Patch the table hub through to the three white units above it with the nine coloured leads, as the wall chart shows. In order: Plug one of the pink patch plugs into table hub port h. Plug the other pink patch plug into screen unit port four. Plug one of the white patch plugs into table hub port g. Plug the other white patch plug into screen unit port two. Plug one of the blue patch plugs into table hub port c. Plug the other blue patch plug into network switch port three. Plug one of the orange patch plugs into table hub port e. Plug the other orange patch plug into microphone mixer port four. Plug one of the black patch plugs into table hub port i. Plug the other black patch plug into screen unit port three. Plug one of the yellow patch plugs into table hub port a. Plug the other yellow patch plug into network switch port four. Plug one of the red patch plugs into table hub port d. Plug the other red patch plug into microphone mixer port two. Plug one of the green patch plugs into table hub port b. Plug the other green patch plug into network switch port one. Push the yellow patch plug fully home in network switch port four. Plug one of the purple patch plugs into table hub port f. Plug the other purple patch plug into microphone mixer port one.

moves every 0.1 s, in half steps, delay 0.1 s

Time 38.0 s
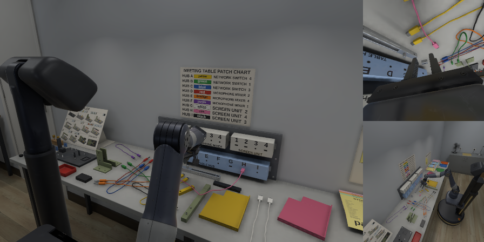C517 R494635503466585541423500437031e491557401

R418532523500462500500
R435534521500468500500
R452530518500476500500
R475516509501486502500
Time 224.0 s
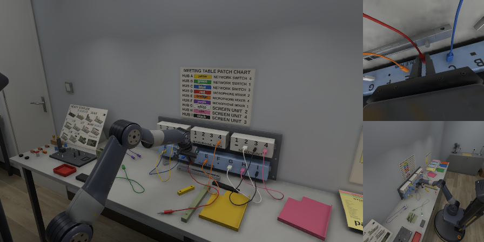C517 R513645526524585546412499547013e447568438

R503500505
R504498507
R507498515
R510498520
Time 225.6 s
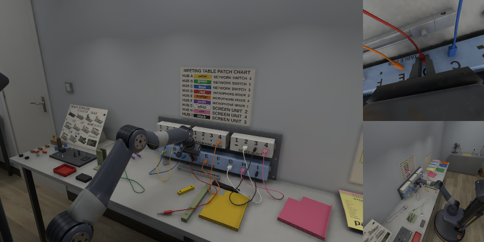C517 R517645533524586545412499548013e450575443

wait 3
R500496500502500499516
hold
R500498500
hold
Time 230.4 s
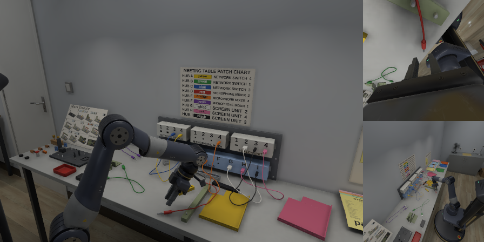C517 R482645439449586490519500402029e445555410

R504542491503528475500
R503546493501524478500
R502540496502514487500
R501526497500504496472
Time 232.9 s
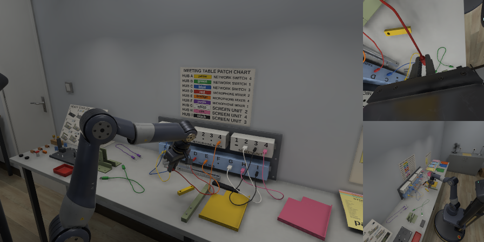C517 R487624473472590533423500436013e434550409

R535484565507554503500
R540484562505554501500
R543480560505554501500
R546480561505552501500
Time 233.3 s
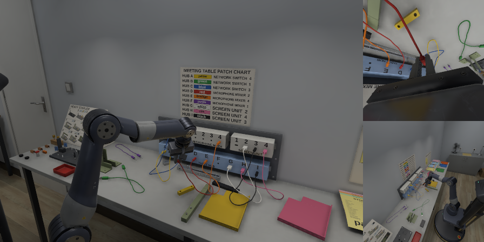C517 R495621487487589545404500472013e436552412

R548480560507552500500
R547480558506554499500
R547480558506554499500
R547480558506552499500
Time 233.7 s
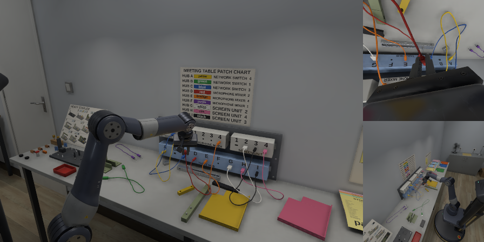C517 R505617501506587549401500512013e438554418

R548482557506548499500
R547484558506542499500
R537492555503526498500
R527498545502512499500
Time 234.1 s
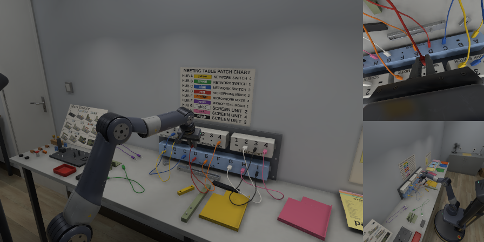C517 R516614514523585547410500544013e443560427

R515502526
R504500507
hold
hold
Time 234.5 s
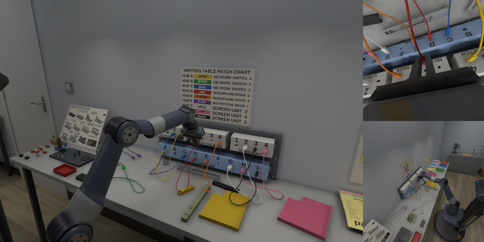C517 R519614519525585547412500547013e445563430

hold
hold
hold
R500496496
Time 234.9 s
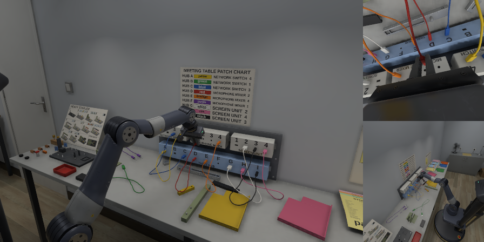C517 R518614518525585547412500547013e445563430

hold
hold
hold
R505496501498502501500
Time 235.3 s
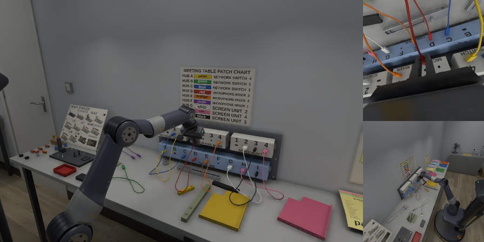C517 R518614518525585547411500547013e445562430

R513494502
R514494503
R514492503498500501500
R510494505
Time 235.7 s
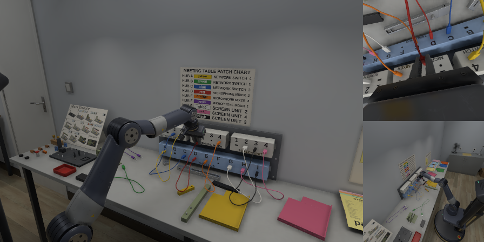C517 R521613519525585546412500547013e447564431

R509502507
R506502506
R503502505
R503500505
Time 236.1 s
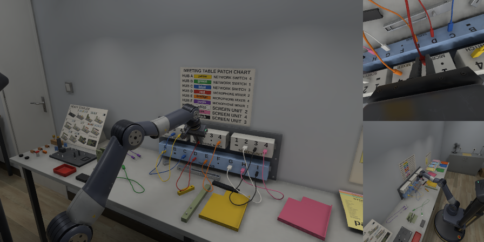C517 R523613521524586545412500547013e449567434

R504498507
R507496515
R511498522
R512498523
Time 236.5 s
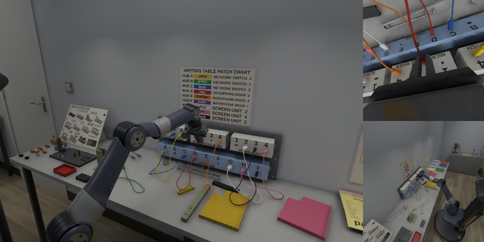C517 R524613523524586545412500547013e452571437

R513498525
R514498527
R515498528
R511498522
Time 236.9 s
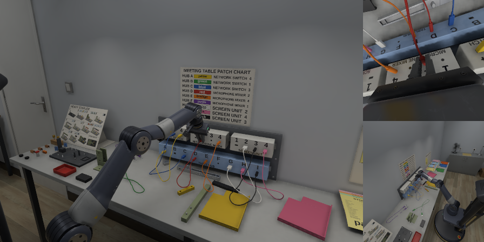C517 R526613527524586545412500547013e455576440

R509498518
hold
hold
hold
R504498507
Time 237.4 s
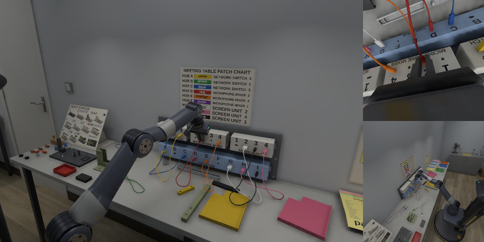C517 R527613527523587544412500547013e456579442

R499498498
R498498497
hold
hold
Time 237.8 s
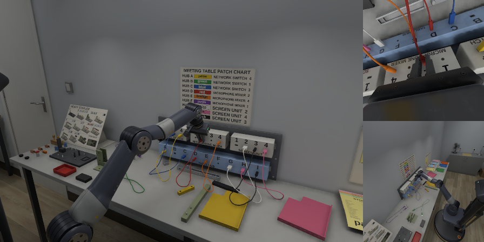C517 R527613527524586545412500547013e454575440

hold
hold
hold
R498496497
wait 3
R499496498500500500516
hold
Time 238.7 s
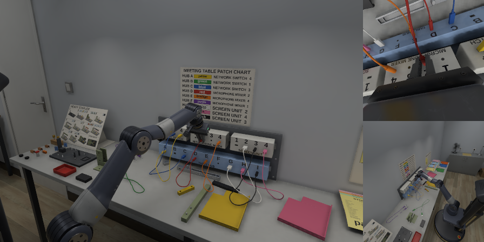C517 R527613527524586545412500547015e454575440

hold
R499500498
R498496497
R491478485
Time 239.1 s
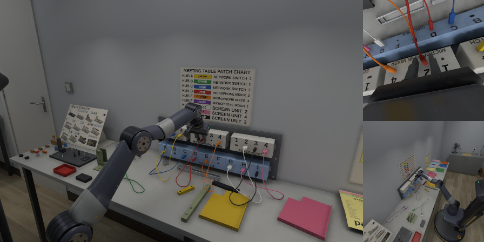C517 R526613527524586545412500547029e454575440

R480462467
R462468444502496499500
R444484426500490500503
R420496425500480500500
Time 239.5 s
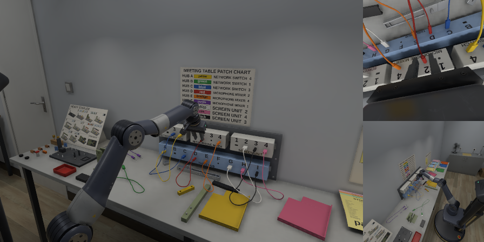C517 R518607517523585546410500544029e445562429

R402506438500468500500
R392510464498458501500
R391512489498450501500
R395512507498446501500
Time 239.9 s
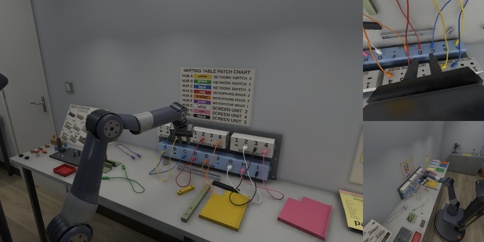C517 R496609508509585551401500516032e433552417

R399510514500446500500
R401510518500448500500
R400508516498448501500
R401508513498448501500
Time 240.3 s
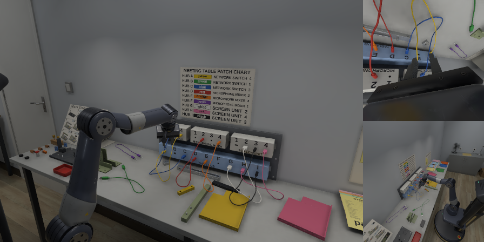C517 R477611512491585551402501481032e429551417

R402510512501448502500
R400516509501448502500
R404522504500450500500
R407526497500452500500
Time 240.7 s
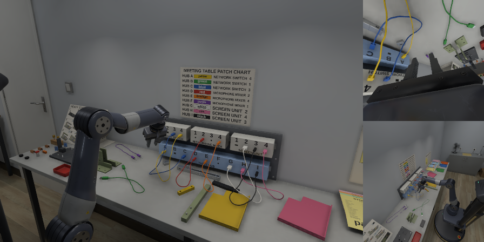C517 R453615514470585542419501441032e425551419

R413530494499456503500
R418534491499460503500
R420540487500462500500
R422540484500462500500
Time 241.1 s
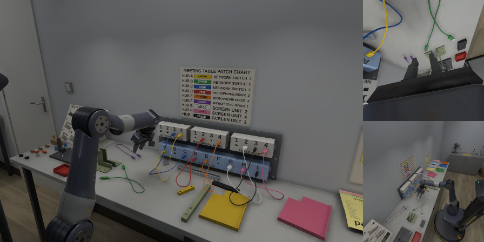C517 R436621513459585532439500421032e423551421

R422540484500462500500
R422540484500464500500
R421542485500464500500
R424540485501464502500
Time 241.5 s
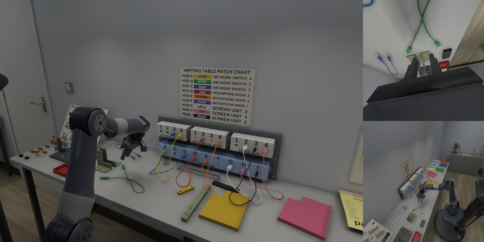C517 R417632510451585518466500406032e419552425

R424540485501462502500
R425540484500462500500
R426540486498464501500
R439532488498472501500
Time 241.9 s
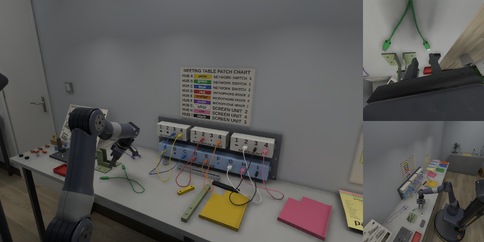C517 R400641507447585503494500400032e415554431

R456522489500478500500
R477512493
hold
R501498497
